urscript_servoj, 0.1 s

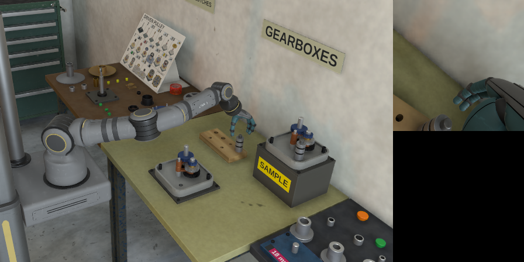R joints 39 79 88 51 -95 62 26, 694 -109 106, 0 0 -100, 98 -18 0, 55, tips 13 5 105, 20 73 105, 6 72 105. Torso joints 537. Base. Camera -259 -1198 947, 49 71 -51, 84 -54 6
servoj([0.6889, 1.3764, 1.5429, 0.8980, -1.6648, 1.0789, 0.4479])
rq_move(82)
set_thumb([0.013, 0.005, 0.105])
set_index([0.020, 0.073, 0.105])
set_middle([0.006, 0.072, 0.105])
set_torso([0.537])
set_base([0.000, 0.000, 0.0000])

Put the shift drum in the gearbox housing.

servoj([0.7024, 1.3972, 1.5202, 0.9244, -1.6752, 1.0463, 0.4670])
rq_move(116)
set_thumb([0.013, 0.011, 0.104])
set_index([0.020, 0.068, 0.105])
set_middle([0.006, 0.067, 0.105])
set_base([0.000, 0.000, -0.0002])
